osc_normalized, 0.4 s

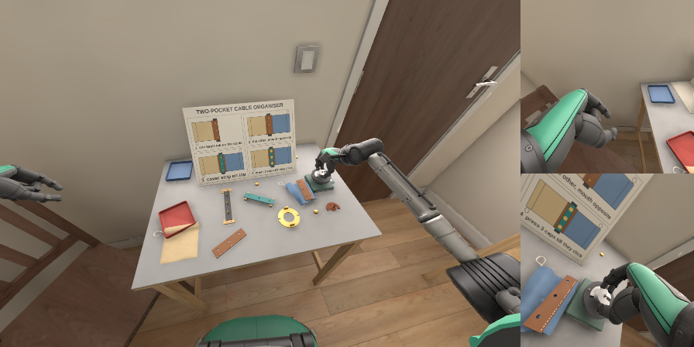R 600 -282 70, 6 1 -100, 99 14 6, 25, tips 14 24 124, 25 65 125, 6 64 124, -10 43 56, -22 42 51. L 438 486 200, 25 -37 -89, -86 -50 -3, 11, tips 15 -28 125, 15 -65 126, 7 -44 74, -10 -40 66, -21 -39 59. Base. Camera 136 -5 544, 70 -5 -71, -6 -100 1

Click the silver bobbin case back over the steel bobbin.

[-0.001, 0.000, 0.004, 0.001, -0.008, -0.001, 0.31, 0.002, -0.042, 0.001, -0.001, 0.040, 0.000, 0.000, 0.043, 0.005, 0.000, 0.000, 0.010, 0.000, 0.000, 0.000, 0.000, 0.000, 0.000, 0.000, 0.000, 0.000, 0.77, 0.000, 0.000, 0.000, 0.000, 0.000, 0.000, 0.000, 0.000, 0.000, 0.000, 0.000, 0.000, 0.000, 0.000, 0.000, 0.000, 0.000, 0.000]
